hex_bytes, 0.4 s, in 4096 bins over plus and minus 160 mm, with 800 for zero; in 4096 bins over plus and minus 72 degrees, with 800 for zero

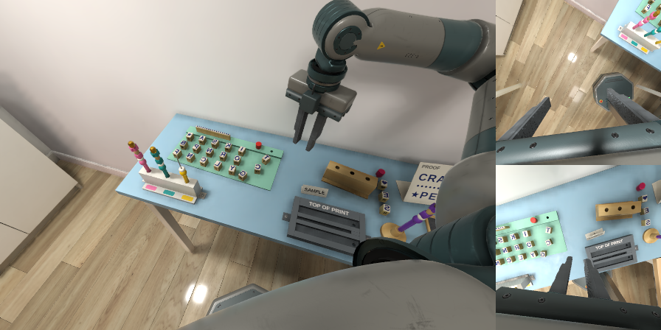R 146 394 374, 0 100 0, 75 0 -67, 28. L -556 263 114, 0 100 0, 94 0 35, 128. Base. Camera 652, 0 80 60, 100 0 0

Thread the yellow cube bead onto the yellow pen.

B88CC2807807802951C757FE8097FD800800800000800800800
